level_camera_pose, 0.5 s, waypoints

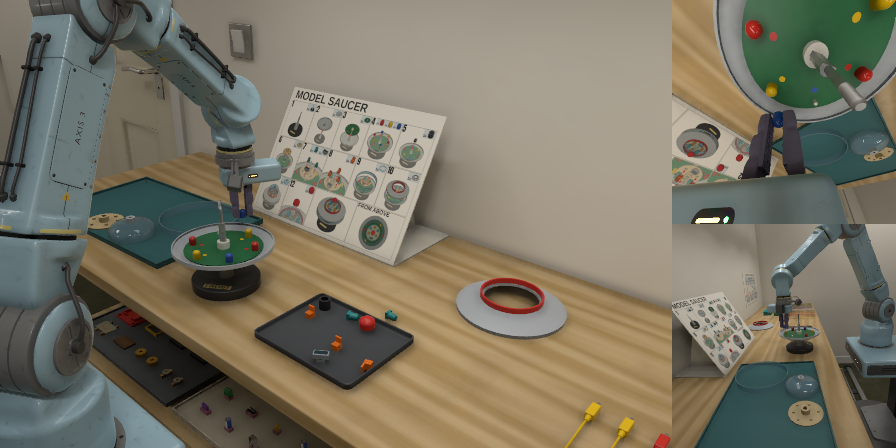R -178 429 1026, 0 100 0, -94 0 -35, 12. Base. Camera 552, 0 41 91, 100 0 0
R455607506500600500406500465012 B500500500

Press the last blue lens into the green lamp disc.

R444612505499600500405499470000
